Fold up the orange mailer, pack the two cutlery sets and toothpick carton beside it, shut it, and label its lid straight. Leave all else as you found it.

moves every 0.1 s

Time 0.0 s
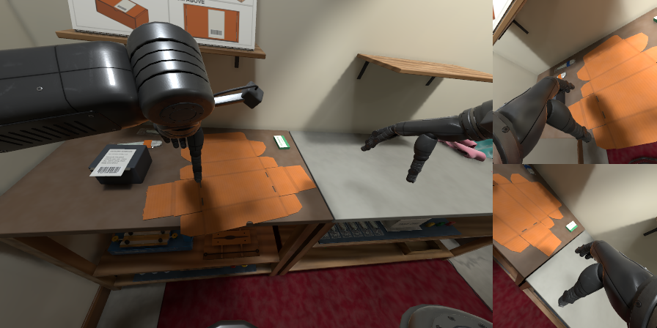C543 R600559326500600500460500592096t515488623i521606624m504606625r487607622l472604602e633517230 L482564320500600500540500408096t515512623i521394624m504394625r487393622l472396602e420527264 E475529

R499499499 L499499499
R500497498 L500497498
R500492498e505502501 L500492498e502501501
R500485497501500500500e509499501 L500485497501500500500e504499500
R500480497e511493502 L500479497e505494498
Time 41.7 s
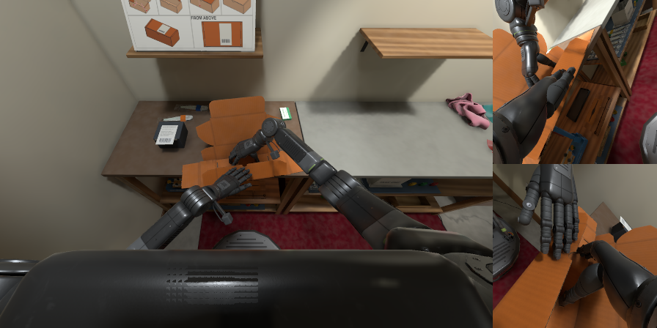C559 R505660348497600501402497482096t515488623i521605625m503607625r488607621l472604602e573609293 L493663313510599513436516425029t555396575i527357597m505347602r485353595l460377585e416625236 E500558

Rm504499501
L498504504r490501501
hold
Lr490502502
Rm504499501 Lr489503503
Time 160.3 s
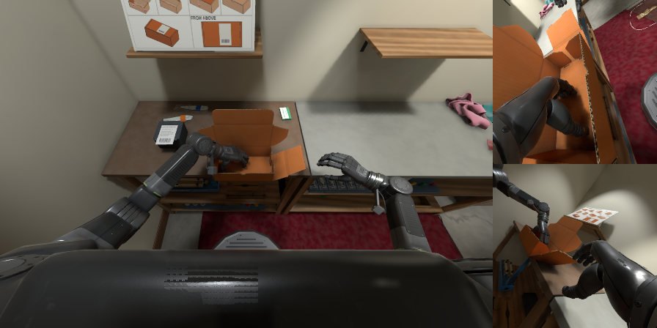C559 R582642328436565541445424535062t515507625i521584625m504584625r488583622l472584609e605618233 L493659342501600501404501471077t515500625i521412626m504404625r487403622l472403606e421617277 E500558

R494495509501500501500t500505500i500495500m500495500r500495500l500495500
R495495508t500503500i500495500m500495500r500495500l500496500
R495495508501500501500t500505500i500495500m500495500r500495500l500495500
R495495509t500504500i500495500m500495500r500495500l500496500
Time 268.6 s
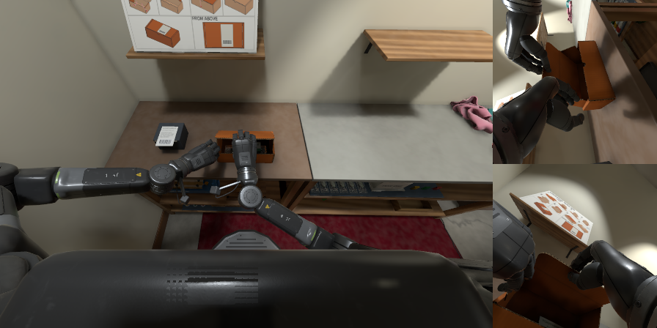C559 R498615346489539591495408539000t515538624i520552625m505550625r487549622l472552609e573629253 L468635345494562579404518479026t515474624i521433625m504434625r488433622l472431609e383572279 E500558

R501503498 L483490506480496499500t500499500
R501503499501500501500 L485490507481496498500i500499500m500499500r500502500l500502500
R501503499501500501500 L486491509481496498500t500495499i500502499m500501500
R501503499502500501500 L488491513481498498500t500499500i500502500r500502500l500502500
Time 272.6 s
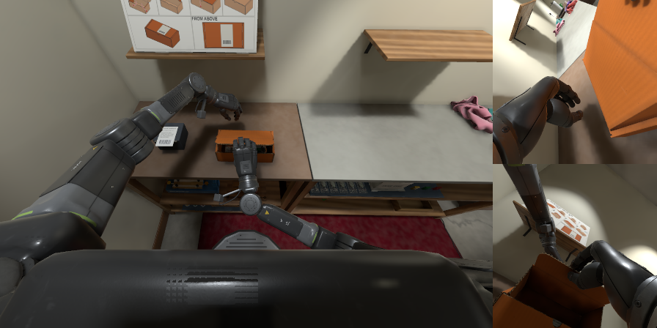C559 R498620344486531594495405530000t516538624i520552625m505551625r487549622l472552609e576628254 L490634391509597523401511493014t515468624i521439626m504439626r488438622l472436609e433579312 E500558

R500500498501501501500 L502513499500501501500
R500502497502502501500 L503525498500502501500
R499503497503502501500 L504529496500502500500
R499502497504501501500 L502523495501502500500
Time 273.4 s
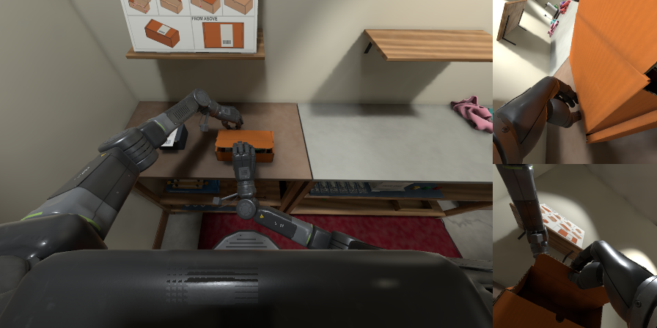C559 R498624342489519598497402519000t516538624i520552625m505551625r487550622l472552609e574629255 L491647387509597523401510496014t515468624i521439626m504439626r488438622l472436609e434585310 E500558

R500519504510500502500
R502515513506500501500
R502512521t501515494i500496498r501495497l501499500
R503510525i500493497r501496498 Lt501500500i501501500
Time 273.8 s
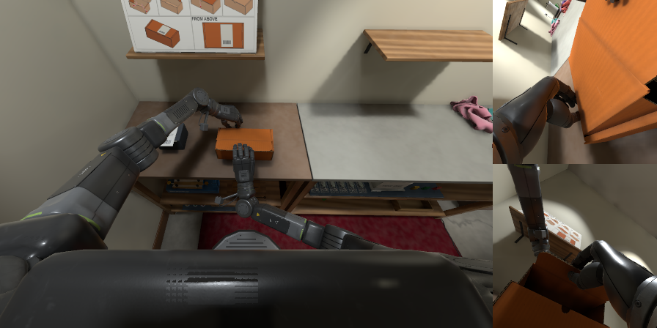C559 R497629346489510599498401510000t516540623i521553625m505552626r487551622l472553609e571628260 L491646389509597524401510495014t513468624i520439626m504439626r488438622l472436609e434584310 E500558

R503507521 Lt502499500
Rr501496498l500499500 Lt503499500
hold
L502502495
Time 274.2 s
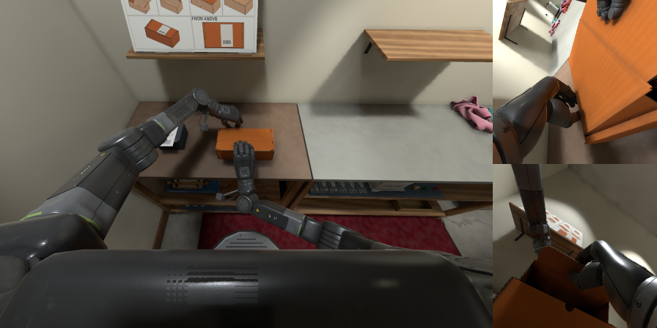C559 R498630349489511599498401510000t516540623i521553625m505552626r487552622l472554610e570627262 L491646388509597524401511495014t514468625i520439626m504439626r488438622l472436609e434584310 E500558

Lt503499500i502500499
Rr500496498l501497499
hold
Li502500500
hold
R501498503500500501500t502522491i499488495m500492496r501495498
R500494500501500501500t504530484i498483492m500489494r502494498
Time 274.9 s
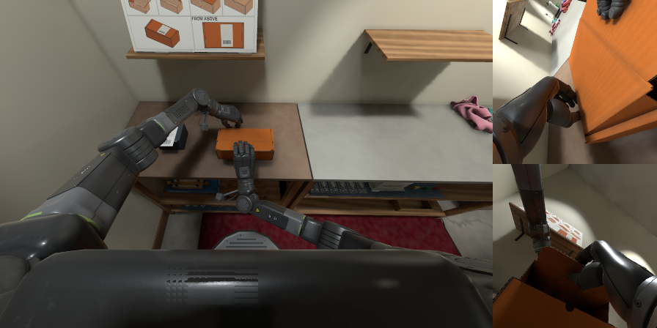C559 R498630349489511599498401510000t516540623i521553625m505552626r487552622l472553610e570627262 L491646388509597524401511495013t515468625i521439625m504439626r488438622l472436609e434584310 E500558

R500489500503500501500l502497499 Li502499501
R500485503504500501500t503530484 Lt502499499
R500482508506500502500l500497499
R500482511508500502500i492483492m501491495
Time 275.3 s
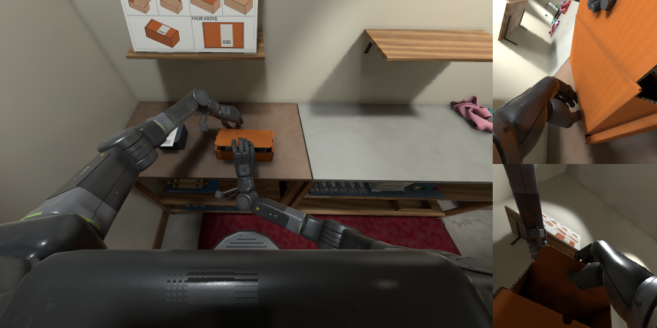C559 R497624350489506599499400505000t518540623i527552625m504551625r488551622l474553610e570627263 L491646388509597523401511496012t516467624i522439625m504439626r488438622l472436609e434584310 E500558

R500483513510500502500
R501484515510500502500 Lt500500501
R501484517510500502500 Lt500501501
R501485518510500502500 Li500499501
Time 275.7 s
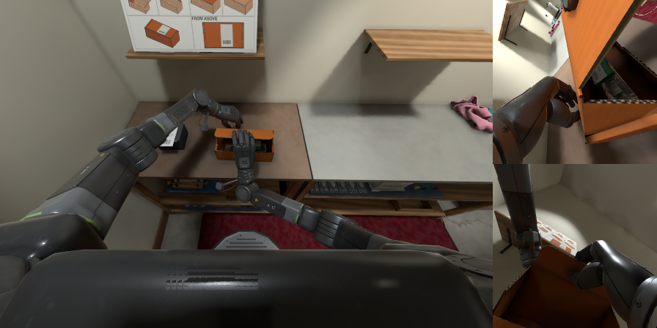C559 R498618355489493599499400493000t517540623i525552625m505551625r488551622l473554610e568624270 L491646388509597523401511496013t516467624i522439625m504439626r488438622l472436609e434584310 E500558

R501488514508500502500i495482490l502495498 Lt500501500i500499500
R500492507 Lt499500500i499499500
hold
R501497500t504531483i499484492l502496498
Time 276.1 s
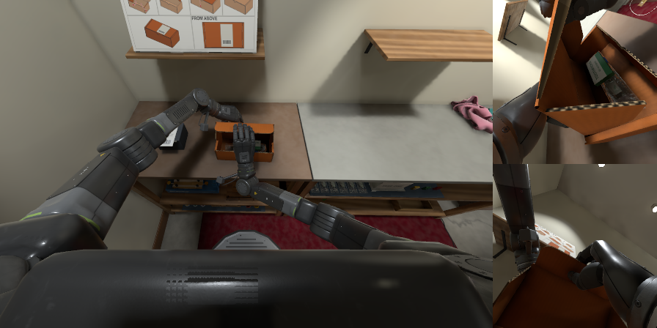C559 R498616359488488599499401488000t516540623i520552624m505551625r488551622l473554610e566623273 L491646387509597523401511496013t515467624i521439625m504439626r488438622l472436609e433584309 E500558

hold
Li500499500
Rt504531484l502497499
hold
R501498500501500502500 Lt501501500
R501499500
R500502499501502502500
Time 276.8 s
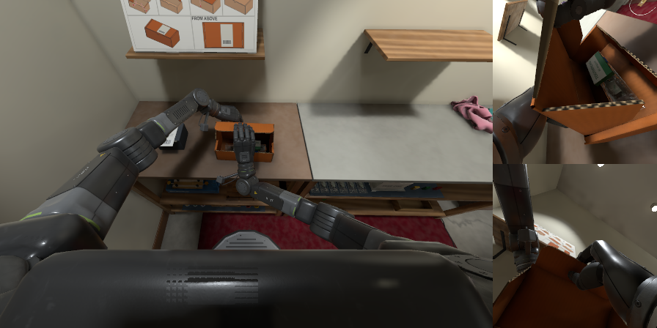C559 R498615359488488599500401487000t516540623i519552625m505551625r488551622l473555609e566623274 L491646387509597523401510496013t515467624i521439625m504439626r488438622l472436609e433584309 E500558

R499507499501503502500
R499510500501503501500
R500512502500502501500
R501513504498501501500
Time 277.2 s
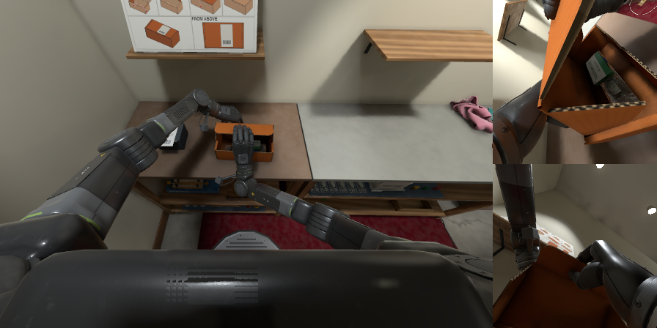C559 R497618359491486599500401486000t516542622i519553625m505553626r488553623l473556610e563623274 L491646388509597523401510496013t514467624i521439625m504439626r488438622l472436609e434584310 E500558

R501515505t504528486m500488494r501491496l501495498
R501516506497500501500 Lt502501500
R501515508497500501500t504528485m501487493l500497499 Lt503501500
R502511507497500500500
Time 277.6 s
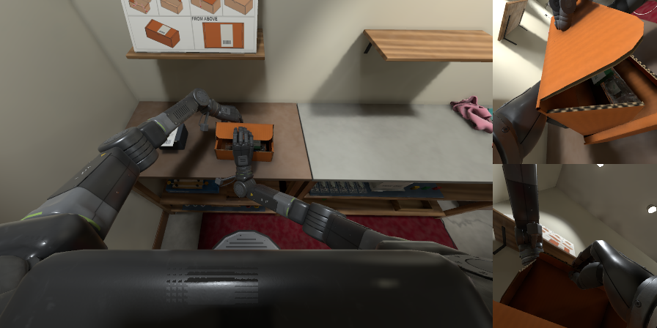C559 R497621360492487599501401487000t515540623i519553624m502554626r487554623l473552608e560623274 L491646388509597524401510496013t514467624i520438625m504439626r488438622l472436609e434584310 E500558

Rt505531484r501492496l500501500 Lt503501501
R502508504 L501501497499501500500i501500500
hold
Lt504501500i502501500
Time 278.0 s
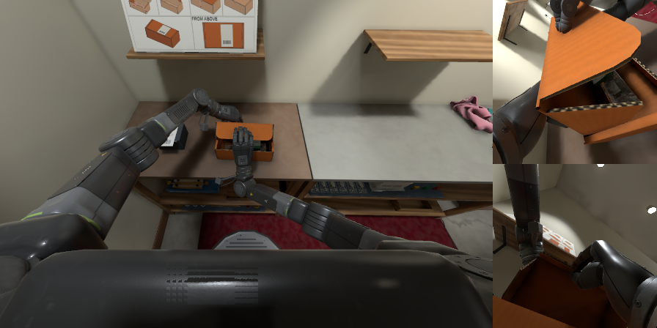C559 R497622360492487599500401487000t515541623i519553625m502555626r486554623l473553608e560623275 L491646388509597523401510496014t514467624i521438625m504439626r488438622l472436609e434584310 E500558

hold
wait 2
R502509506 Lt504501501
R502511508498499501500
R502513509499499501500
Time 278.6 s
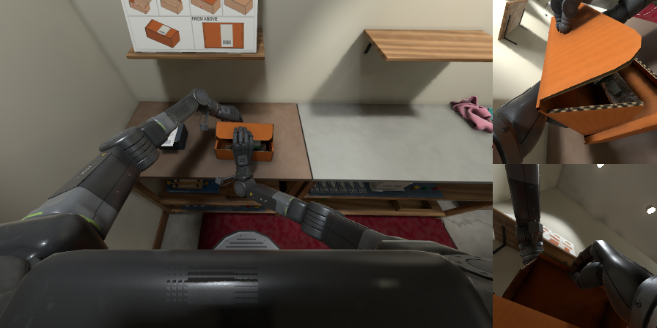C559 R497622361492486599501401486000t515541623i519553625m502555626r486555623l473553608e559622275 L491646388509597523401510495014t515468625i521438626m504439626r488438622l472436609e434584311 E500558

R502514510499499500500 Lt504500500
hold
Li501502500
hold
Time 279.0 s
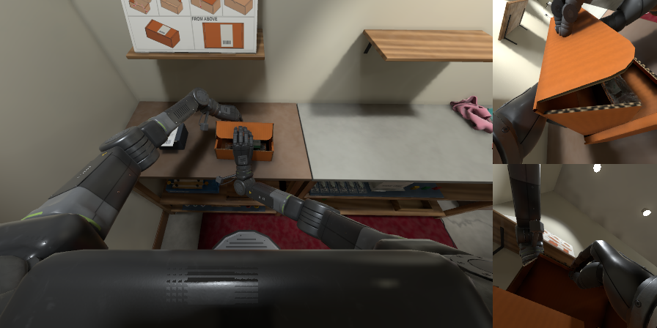C559 R497622362492482598500402482000t515541623i519554625m502557626r486556623l473554608e556621277 L491646389509597523401511495014t515468625i521438626m504439626r488438622l472436609e435584311 E500558

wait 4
Li500503499
Lt505499500
hold
Li501502499
hold
Lt505499499
R502508504
R501502500493499500500 Lt506500500
R500496496492499500500
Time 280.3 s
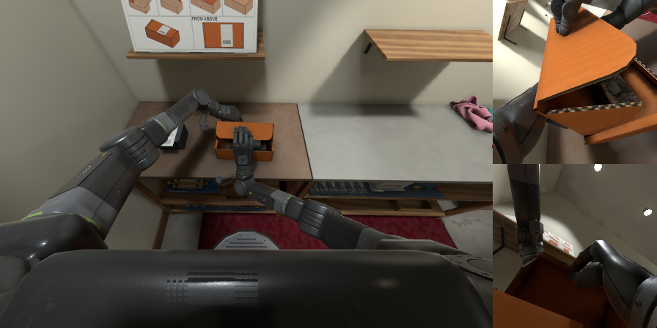C559 R497622361492484598500401484000t515541623i519554625m502556626r486555623l473554608e558622276 L491646388509597523401511496013t515467624i521439625m504439626r488438622l472436609e435584310 E500558

R500491492492499500500 Li501502500
R499492492t502516493i501491496m501494497r501496499 Li501501500
R499495495496499501500t500501500i500501501m500502501r500501500 Lt503499500
Rt500499500i500501500m500503501r500502500l500501500 Lt502499500
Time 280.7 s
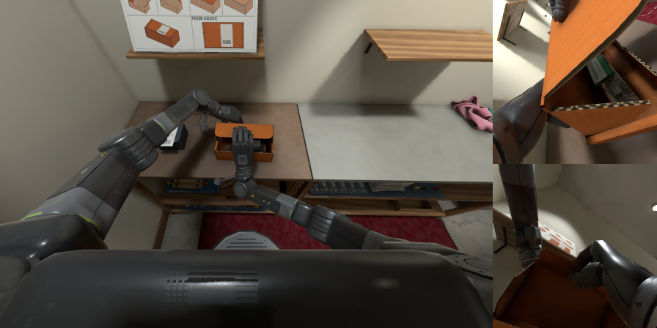C559 R497619358492491599500400491000t515540623i519554625m503555626r486555623l473554609e564624272 L491646387509597523401510496013t518468624i522440625m504439626r488438622l472436609e434584310 E500558

R500499498t500499500i499502500m500503500r500503500l500501500 Lt501499500
R500499498499500500500t500501500i500500499m500501500r500501500l500499500
R500499497t500500499i500501500m500501500r500501500l500500499 Lt500499500i500499500
R500498488497500500500t500494500i500505500m500507500r500506500l500504500
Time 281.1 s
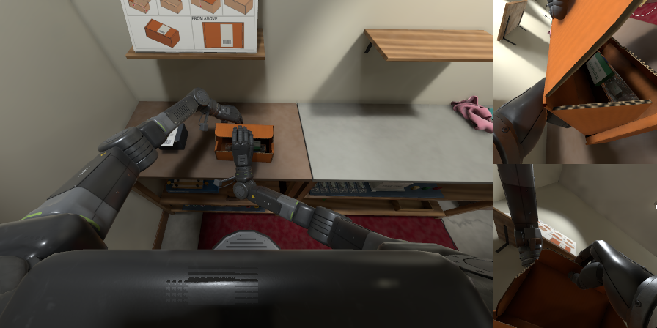C559 R497619357492493599500400493002t514539623i519556625m503557626r486557623l472556609e564624271 L491646387509597523401510496013t517467624i522440625m504439626r488438622l472436609e434584310 E500558

R500496471494500500500t500486500i500513500m500511499r500514499l501510500 Lt499499500i499499500
R500494460490500499500t500493501i501505500m501504499r501506499l500508500 Lt499500500
R501491460489500499500t500493501i501507501m501505500r501506499l500510500 Lt498501500
R501489471487500499500t501495501i501504501m501504500r501503499l499508500
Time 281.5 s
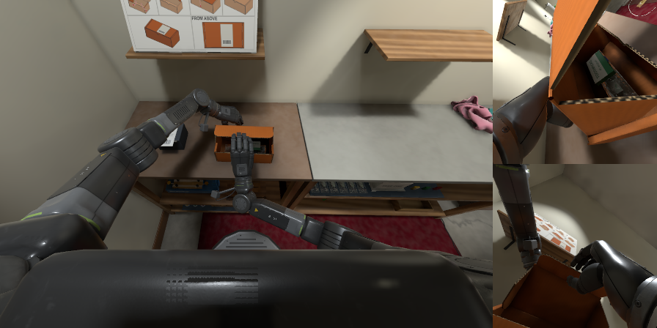C559 R497617344492506599499400506021t514529624i520565625m503565626r487567622l473566609e571628260 L491647387509597523401510496013t516467624i521439625m504439626r488438622l472436609e434585310 E500558

R500488485484500499500i501504500
R500486495482500498500
R500484499482500498500t500499500
R500483500482500499500l500500501
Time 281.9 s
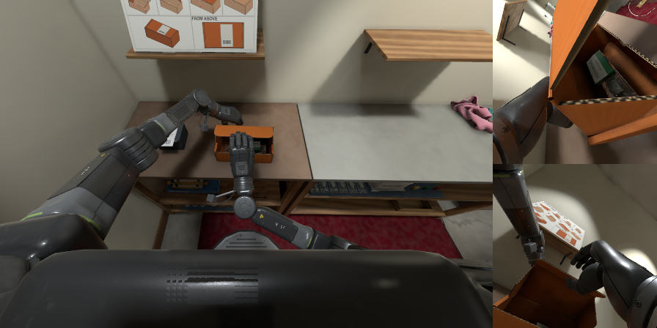C559 R496613340492530595497405530029t515525625i521569625m504569626r488570621l472572609e571630251 L491647387509597522401510496014t515468624i521439625m504439626r488438622l472436609e434585310 E500558

R500483501481500499500
R501485502481500498500
R501486503481500498500
R500487505482500498500
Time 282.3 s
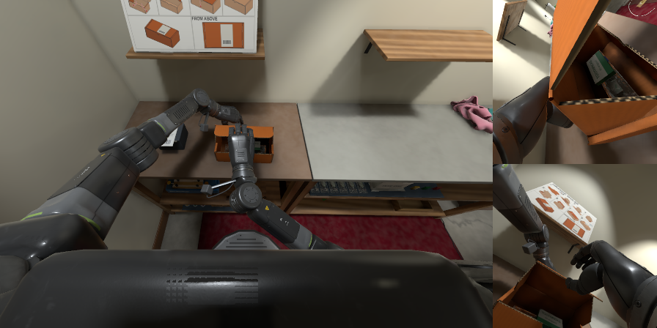C559 R497608341493555583496417555030t515525624i521569625m504569626r488570621l472572610e564631248 L491647387509597523401510496014t515468624i521439625m504439626r488438622l472436609e434585310 E500558

R500488508482500498500
R500490511481500498500e481494530
R500491514481501499500e486489541
R500492516481501499500t500501500i500499500m500499500r500499500l500499500e488485546
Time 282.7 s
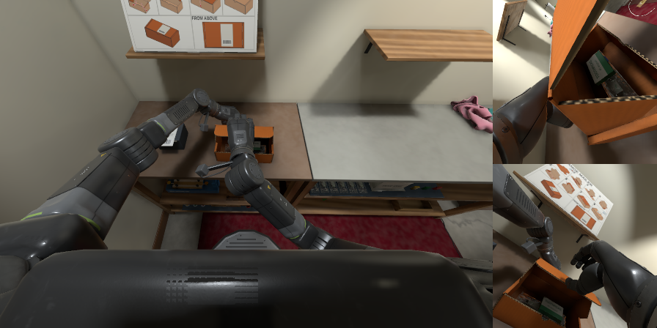C559 R497605345495575566494434575030t515525624i521569625m504569626r488570621l472572610e556628259 L491647387509597523401510496014t515468624i521439625m504439626r488438622l472436609e434585310 E500558

R500494518481501498500e488482546
R500495519481500498500e489479545 L501499499
R500496519481500499500e490476543
R500496519481501499500r500499500e491474541
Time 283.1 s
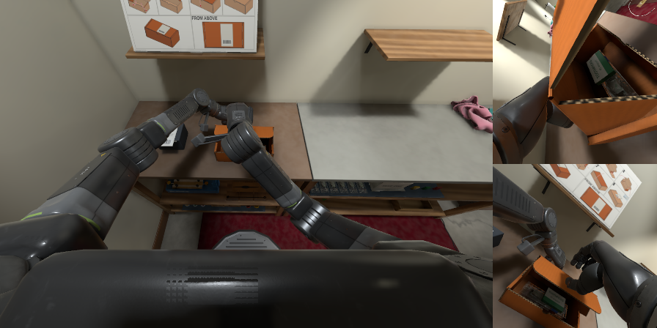C559 R496604352497590543494457590028t515525624i521568625m504568626r488569621l472571610e552620277 L491647387509597523401510496014t515468624i521439625m504439626r488438622l472436609e434585309 E500558

R500496520481501499500e492471539
R500495520481501499500t500501500i500499500m500499500l500499500e493469537
R500496520481501499500e494468535
R501496515485501499500e496474527
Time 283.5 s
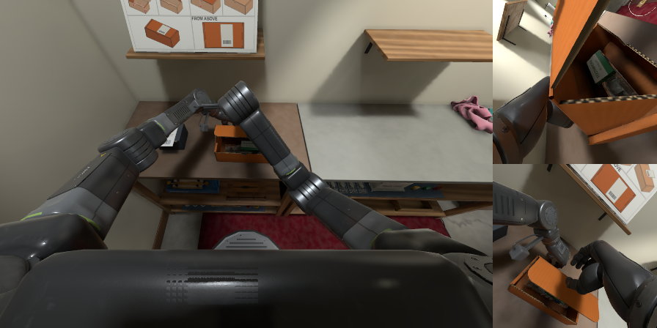C559 R496603360499599516495484599026t515526624i521567625m504568626r488568621l472570610e549608292 L491647387509597523401510496014t515468624i521439625m504439626r488438622l472436609e434585309 E500558

R502497507
hold
hold
R501499499500500500500
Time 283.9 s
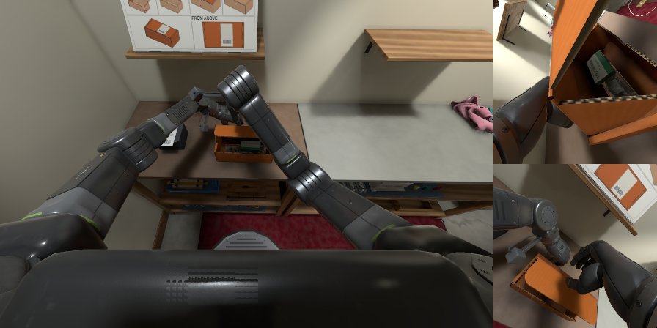C559 R496603361499600510495490599026t515526624i521567625m504567626r488568621l472570610e549605296 L491647387509597523401510496014t515468624i521439625m504439626r488438622l472436609e434585309 E500558

hold
hold
R500507496t500498500i500502500m500502500r500501500l500501500e507501500
R500516493499500500500t500497500i500503500m500503500r500503500l500502500e514502500 L500498498500501500500
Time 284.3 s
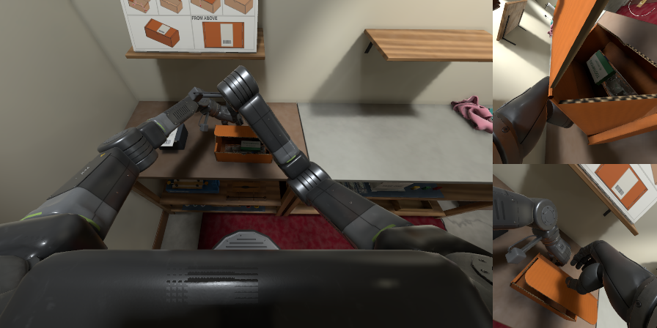C559 R496604361499600510495490599027t515526624i521568625m504568626r488568621l472570610e550605296 L491647387509597523401510496014t515468624i521439625m504439626r488438622l472436609e434585309 E500558

R500521492498499500500l500503500e517502501 L500499497
R500520493498499500500e515502501 L500499497500501500500
R501518492e511505497
R501516492t500499500i500501500m500501500r500501500e507508493
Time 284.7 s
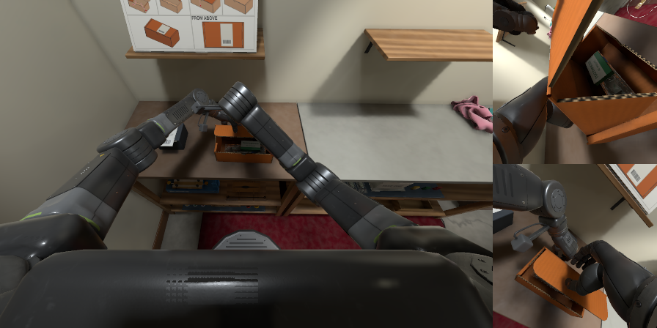C559 R496612358500600507494493600032t515523624i521570625m504570626r488571621l473573610e556606295 L491647386510597522401511498014t515468624i521439625m504439626r488438622l472436609e433585309 E500558

R500515490502500501500e506511490
R500515489505500500500 L500499499
R501514487508500500500
R501513487512500501500t500499500l500501500
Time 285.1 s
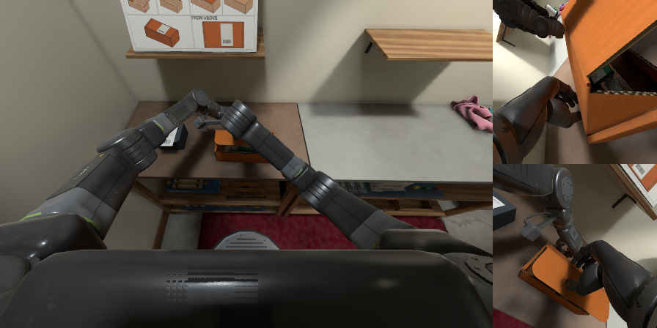C559 R496619354500599513494487599034t515522624i521571625m504571626r488572621l473573610e559611290 L491646386510597522401511498014t515468624i521439625m504439626r488438622l472436609e433585309 E500558

R501512489515500501500
R501511491518500501500
R501509493519500501500t499500500
R501509495519500502500
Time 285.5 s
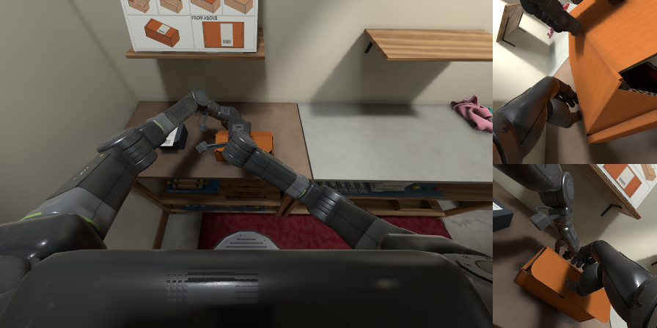C559 R496623352498593536495464593035t515521625i521571625m504571626r488572621l473574610e566617282 L491646386510597522401511498014t515468624i521439625m504439626r488438622l472436609e433585309 E500558

R500508497519500502500
R501507498520500501500e514506486
R501506499520501501500e512505488
R501506501518500501500i500501500m500501500r500501500l500501500
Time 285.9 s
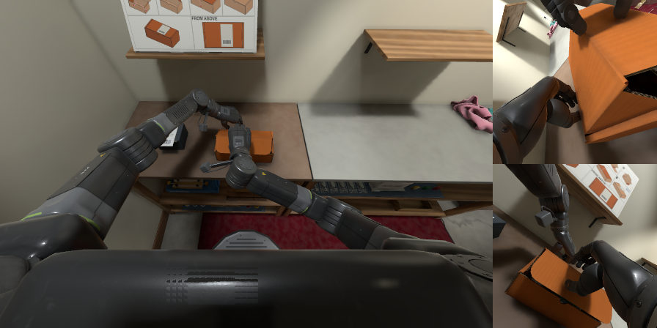C559 R496625352497580560496440580035t515521625i521571625m504571626r488572621l473574610e571621276 L491647387510597522401511498014t515468624i521439625m504439626r488438622l472436609e434585310 E500558

R500506504 Li500500501
R501504509502500500500
R501504512497500500500t501501500
R502505513t501504500i500498500m500498500r500498500l500498500 Lt500499500
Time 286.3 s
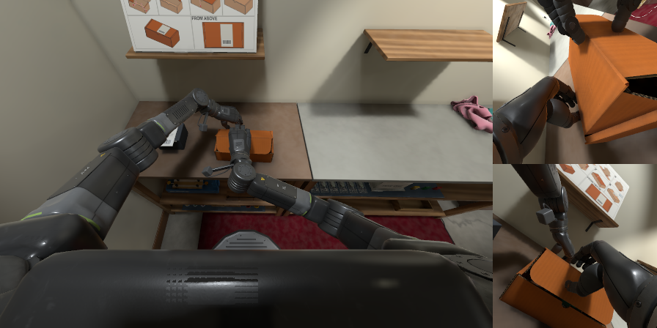C559 R495628354496576565495435576038t514519625i521572625m504572626r488573621l473575610e572621276 L491646387510597522401511497014t515468624i521439626m504439626r488438622l472436609e434585310 E500558

R502505511505501500500t502508499i500497500m500498500
R502504509512501501500t502517497i500493499m500496499 Li501500499
R501503505511500501500t503525494i500489497m500494498
Rt501500500i500501500m501500500
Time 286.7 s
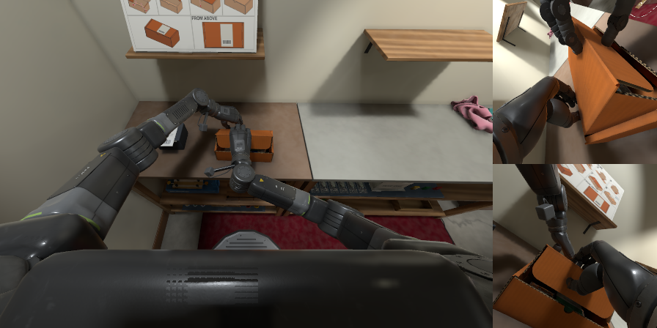C559 R496629357496569572496428569025t514528623i521568625m504568625r488571621l473573610e572621275 L491646387510597522401511497013t515467624i521439625m504439626r488438622l472436609e434584310 E500558

Rt501495501m500502501 L501499498500501500500i501500500
Rt501493502
Rt501495501
R501500501
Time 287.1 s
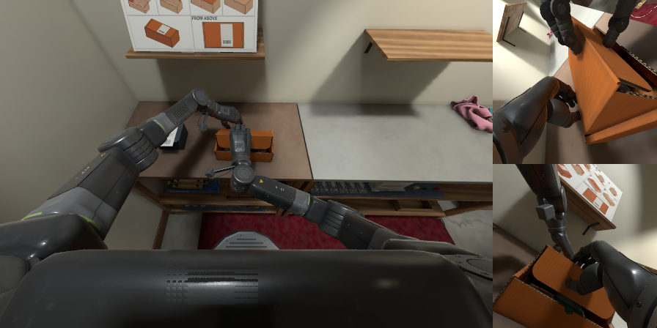C559 R496629358496569573496427568031t515523625i521570625m504570626r488571621l473573610e572621275 L491646387510597522401511498013t515467624i521439625m504439626r488438622l472436609e434584310 E500558

Rt500499500i500499500m500499499r500499500l500498500
R501503500505501500500
R502507498511501500500t500503500r500498500l500498500 Li500499501
R502511496512500501500t500509499i500497500m500498500r500494500l500495500
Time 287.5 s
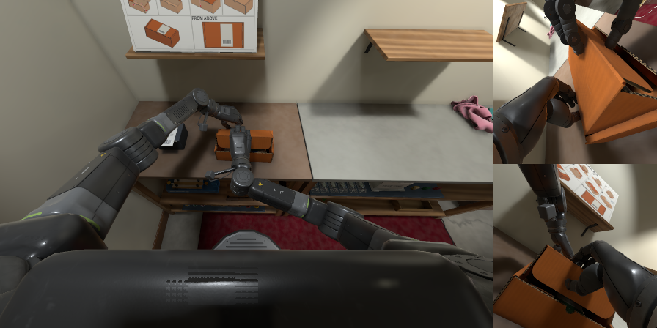C559 R496630357496563577496423563031t515523625i521569625m504569625r488569621l473571610e572622273 L491646387510597522401511498013t515467624i521439625m504439626r488438622l472436609e434584310 E500558

R501512495508500501500i500497499
R501511495502500500500r500498500
R501510495497500499500t500506498
R501507496491500499500t500502499i500499500m500499500e502499501
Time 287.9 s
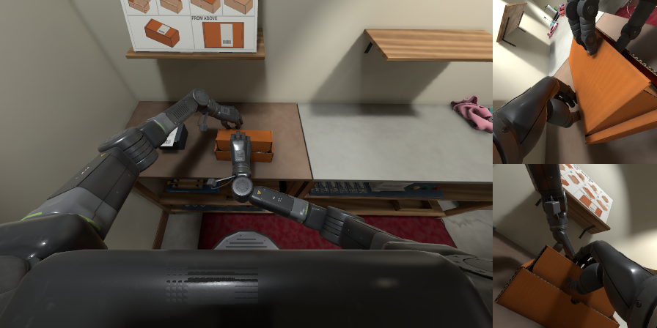C559 R496635355495560580496420560029t515525624i521569625m504569625r487567622l473567610e572623271 L491646387510597522401511498013t515467624i521439626m504439626r488438622l472436609e434584310 E500558

R502502498486500499500t500499500i500500501m500501500r500501500l500501500
R502498499483499499500t500498501i500501501m500502500l500503500 Li501500499
R502498498481498499500t500499500m500501500l500502500
R501498497481498498500t500499500i500501499m500501500r500501500l500502500
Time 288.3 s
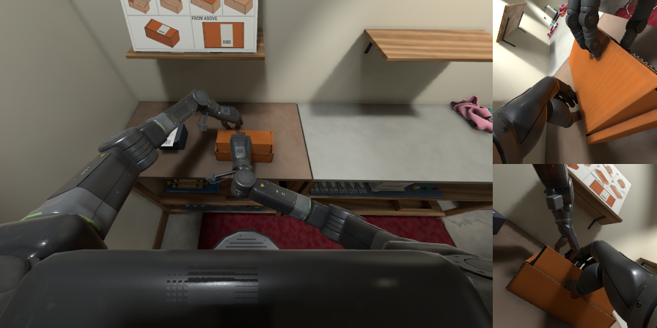C559 R496636353495576565494435576033t515523625i521571626m504571625r487568622l473569610e573622272 L491647387510597522401511498013t515467624i522439625m504439626r488438622l472436609e434585310 E500558

R501498497481499498500t500498500i500502499m500502500r500503500l500503500
R500500497482499499500e495494513 L500499499
R500505497482499499500r500501500
R500510496485500499500i500499500 Li499500501
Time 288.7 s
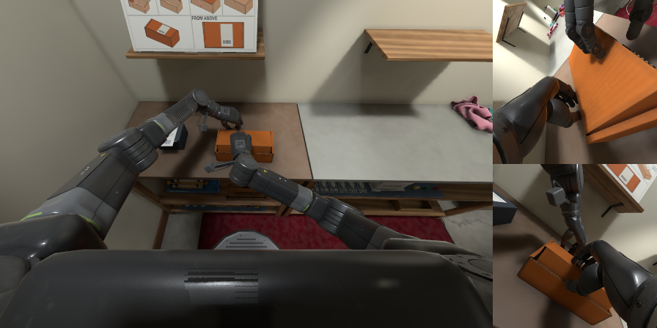C559 R496637352496590543492457590037t515521625i521574625m504574625r487571622l473572610e571620277 L491647387510597522401511498013t515467624i522439625m504439626r488438622l472436609e434585309 E500558

R500516495490500499500
R500517495495500499500
R500515496i500499500m500497499
R500509497
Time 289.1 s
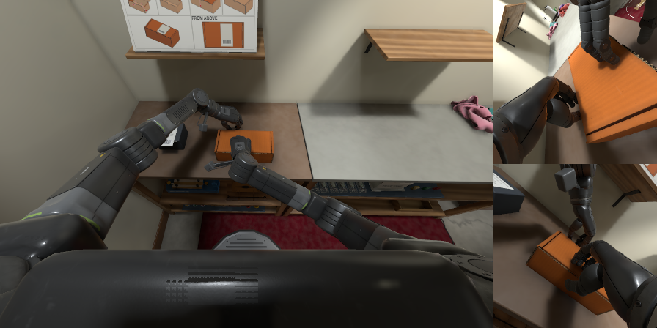C559 R496643350497594534491466594037t515521625i521573625m504575625r487570622l473572610e570621276 L491647386510597522401511498013t515467624i521439626m504439626r488438622l472436609e434585309 E500558

Rm500496499
hold
hold
R504489498503500501500m501496500 L501490506
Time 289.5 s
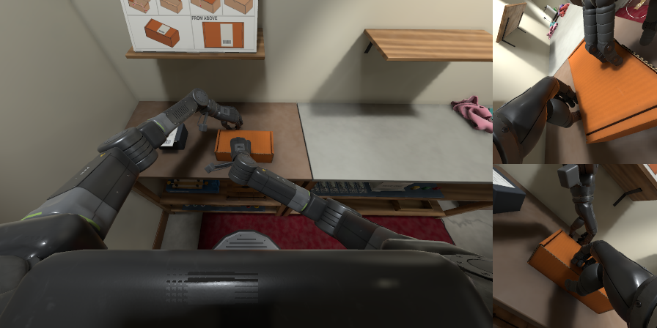C559 R496644349497594534491466594036t515521625i521573625m504573625r487570622l473572610e570621276 L491646387510597522401511498013t515467624i521439626m504439626r488438622l472436609e434585309 E500558

R508479497505500501500 L501480511
R513476498506498500500m500499500r500503500l500503500 L496470509500498500500
R517481500504495499500m500501500r500502500e523493504 L486468503498495499500t500503500i500498500m500498500r500498500l500498500
R520487503500489498500m500502501e533487509 L468474498495491497500m500497500l500497500
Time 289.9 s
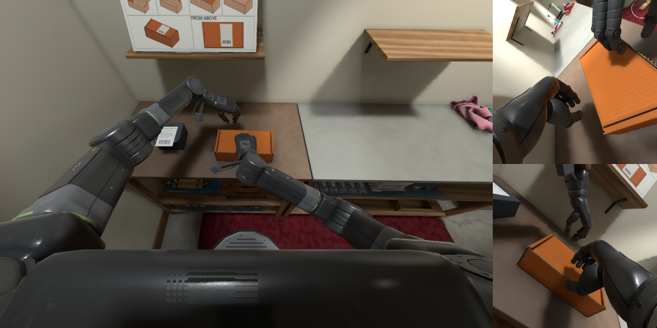C559 R501636349495592540486460591035t515521625i521572625m504571625r487572622l473574610e576620275 L487635390510597521401511493015t515468624i521438626m504438626r488437622l472435609e432580311 E500558

R523491506496485497500t500501500i500499500 L453484494493487495500m500498500l500498500
R526494508494483496500l499500500 L444490492492485495500t500504500i500496500m500496500r500496500l500497500
R527495509494482495500i500499500r500499500l499499500 L444491492492484495500t500502500i500498500m500498500r500498500l500498500e458496482
R527496508494482495500m500499500 L446491491492484495500t500505500i500495500m500495500r500495500l500495500
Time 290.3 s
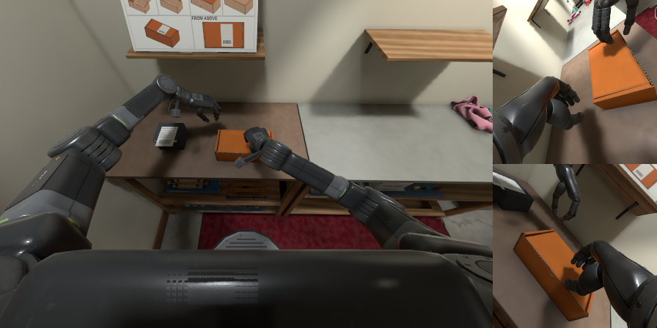C559 R512634352493595531462469587034t515522625i521571625m504572626r487572622l472574610e592612280 L465631387513598512406516471022t515472624i521435626m504434626r488434622l472432609e415579305 E500558

R528496508494482496500t500501500i500499500 L448492488493485495500t500502500i500498500m500498500r500498500l500498500
R528497508493482496500 L456494483497485494500t501503500i500497500m500497500r500497500l500497500
R528497508493482496500l500499500 L465496477503484494500
R527496508493482496500 L473498472507484493500
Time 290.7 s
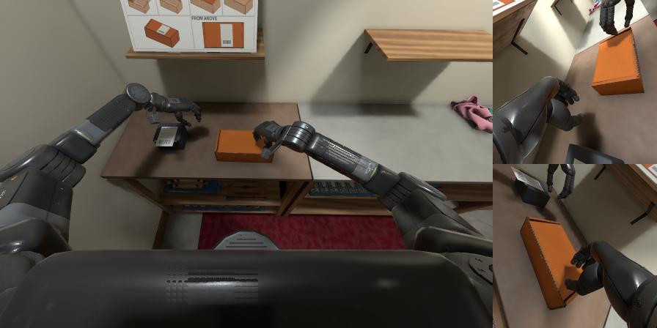C559 R523634355493598520439480577033t515523625i521571625m504571626r487571622l472573610e606599284 L448629380519597515417524450029t515475624i521431626m504431626r488431622l472428609e397580292 E500558

R527496508494483496500i500499500m500499500r500499500 L477499469508484493500t500501500
R527496508494483496500 L478499468509484493500e463495451
R527497508493482496500t500501500i500501500 L479499468509484493500
R528497509493482496500i500499500 L479500467509484493500
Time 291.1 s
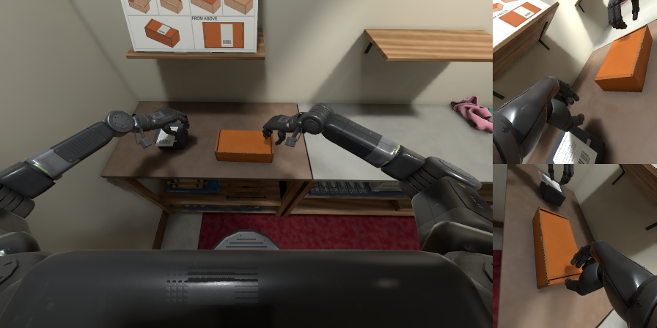C559 R534632359495599509421491560032t515523625i521570625m504570626r487571622l472573610e613587288 L438629368523592532433539436030t515476624i521431626m504431626r488430622l472428609e381578272 E500558

R527497508494482496500t500502500i501500500m500499500r500499500l500499500 L479500468509484493500
R526496508494482496500t500501500i500499500 L479500468509484493500
R525496507494483496500 L479499468509484493500
R515497504496489497500 L480500468509484493500
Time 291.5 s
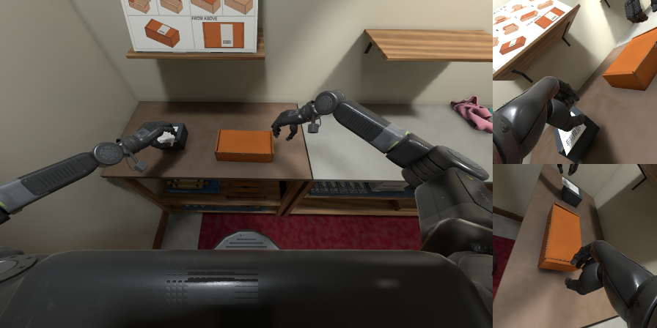C559 R545631362500600500408500540030t516524625i521569625m504569626r487570622l472572610e613581292 L429629356522585548453553429030t515476624i521431626m504431626r488430622l472428609e373571255 E500558

L480500469509484493500
R501500499 L480500468509484493500
L480500470509484493500
L482503475509484494500
